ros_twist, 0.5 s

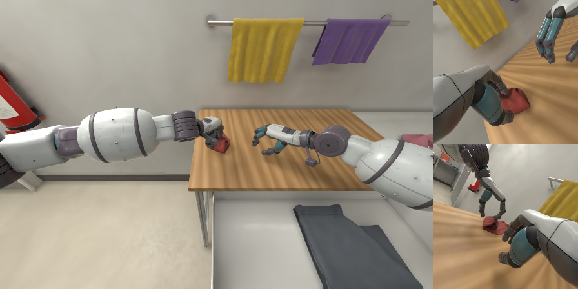R 721 -188 220, 32 35 -88, 59 66 47, 30, tips 21 33 153, 30 83 155, 6 84 154. L 772 7 213, 25 -11 -96, -87 41 -27, 46, tips 22 -25 153, 30 -91 155, 6 -92 155. Base. Head 0 42. Camera 236 0 672, 74 0 -67, 0 -100 0

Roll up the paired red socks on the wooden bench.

right_twist: {linear: {x: 0.000, y: 0.000, z: 0.000}, angular: {x: 0.00, y: 0.00, z: 0.00}}
right_gripper: {position: 0.031}
right_thumb: {thumb_x: 0.000, thumb_y: 0.000, thumb_z: 0.000}
right_index: {index_x: 0.000, index_y: 0.000, index_z: 0.000}
right_middle: {middle_x: 0.000, middle_y: 0.000, middle_z: 0.000}
left_twist: {linear: {x: 0.000, y: 0.001, z: -0.018}, angular: {x: -0.02, y: -0.04, z: -0.01}}
left_gripper: {position: 0.048}
left_thumb: {thumb_x: 0.000, thumb_y: 0.000, thumb_z: 0.000}
left_index: {index_x: 0.000, index_y: 0.000, index_z: 0.000}
left_middle: {middle_x: 0.000, middle_y: 0.000, middle_z: 0.000}
cmd_vel: {linear: {x: 0.000, y: 0.000}, angular: {z: 0.000}}
head: {pan: 0.00, tilt: 0.00}
